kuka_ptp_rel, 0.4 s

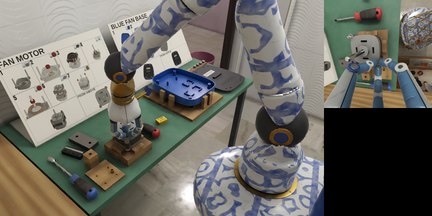R joints -7 18 7 120 -23 39 -101, 461 39 120, 12 -19 -98, -66 72 -22, 5, tips 0 -11 147, 10 5 146, -9 5 147. Torso joints 514. Base. Camera 81 585 682, 35 -73 -58, -90 -44 1

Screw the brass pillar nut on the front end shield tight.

PTP_REL {A1 -8.31, A2 -0.21, A3 -9.30, A4 0.26, A5 3.81, A6 -1.16, A7 46.78}
GRIP(0.0)
SET_thumb({thumb_x 0.0, thumb_y 1.7, thumb_z -0.6})
SET_index({index_x -3.1, index_y -1.0, index_z -1.8})
SET_middle({middle_x 2.7, middle_y -2.4, middle_z -1.9})
